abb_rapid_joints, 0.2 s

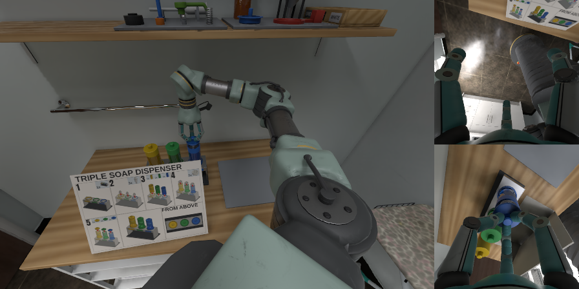R joints 83 60 -76 91 -135 121 31, 507 -407 257, 0 0 -100, -73 68 0, 11, tips 0 -13 146, 14 8 146, -11 6 146. L joints 123 33 -90 101 -105 127 -64, 430 141 483, 0 0 -100, 0 -100 0, 142, tips 0 82 147, 71 -41 147, -71 -41 147. Torso joints 469. Base. Head -50 41. Camera 81 -65 693, 48 -57 -66, -76 -65 0
T_ROB_R: MoveAbsJ [83.3,59.9,-75.9,90.7,-135.3,121.4,31.1], vmax, fine, tool0;
T_ROB_R: g_MoveTo 11.3;
T_ROB_R: Set_thumb [0.0,-12.9,145.5];
T_ROB_R: Set_index [13.6,7.8,145.9];
T_ROB_R: Set_middle [-10.9,6.0,145.8];
T_ROB_L: MoveAbsJ [122.6,32.7,-89.8,100.6,-104.7,127.3,-64.0], vmax, fine, tool0;
T_ROB_L: g_MoveTo 142.1;
T_ROB_L: Set_thumb [0.0,82.0,146.6];
T_ROB_L: Set_index [71.1,-41.0,146.5];
T_ROB_L: Set_middle [-71.1,-41.0,146.5];
Set_torso [469.3];
Set_base [0.0,0.0,0.0];
Set_head [-49.7,41.3];

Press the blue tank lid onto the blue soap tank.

T_ROB_R: MoveAbsJ [81.7,60.0,-75.5,90.9,-135.2,119.9,32.0], vmax, fine, tool0;
T_ROB_R: g_MoveTo 0.0;
T_ROB_R: Set_thumb [0.0,5.8,134.7];
T_ROB_R: Set_index [-12.2,-7.2,128.0];
T_ROB_R: Set_middle [13.0,-7.0,128.9];
Set_base [-0.1,-0.1,0.0];
Set_head [-49.6,41.3];
